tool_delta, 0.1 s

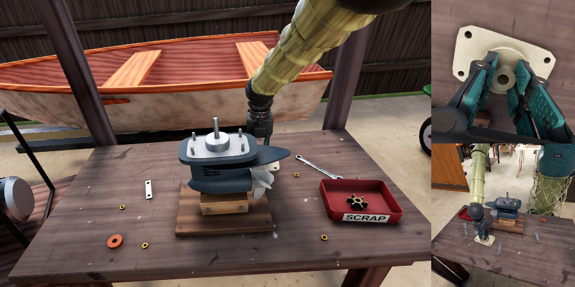R 111 505 666, 0 100 0, 100 0 -10, 24. Base. Camera 553, -4 56 83, 100 7 0

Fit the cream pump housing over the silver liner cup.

R500499488500500500476 B500500500
